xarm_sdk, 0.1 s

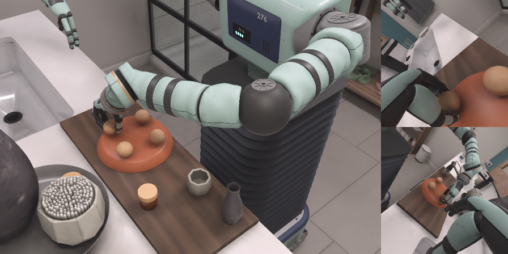R 480 -298 197, 0 0 -100, 7 100 0, 81, tips 13 -10 103, 18 89 104, 3 90 105. L 505 -60 61, 0 1 -100, -22 97 1, 30, tips 13 -17 104, 17 -60 105, 3 -59 105. Base. Camera 771 604 696, -45 -58 -68, -79 61 0
right.set_servo_cartesian([480.4, -297.9, 196.8, -179.9, 0.2, 176.1])
right.set_gripper_position(850)
right.move_thumb(12.6, -10.3, 103.3)
right.move_index(17.8, 89.0, 104.3)
right.move_middle(3.4, 89.6, 105.3)
left.set_servo_cartesian([504.6, -60.2, 61.5, 179.5, 0.3, -167.1])
left.set_gripper_position(314)
left.move_thumb(12.9, -17.5, 104.3)
left.move_index(17.3, -60.3, 105.0)
left.move_middle(3.0, -59.4, 104.8)
base.move(0.0, 0.0, 0.0)

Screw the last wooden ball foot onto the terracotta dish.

right.set_servo_cartesian([481.1, -298.3, 196.5, -179.9, 0.1, 176.1])
left.set_servo_cartesian([504.2, -61.8, 59.0, 179.7, 0.1, -192.2])
left.set_gripper_position(159)
left.move_thumb(15.5, -39.6, 98.2)
left.move_index(16.8, -46.1, 101.5)
left.move_middle(3.5, -54.4, 103.5)
base.move(-0.1, 0.1, 0.0)
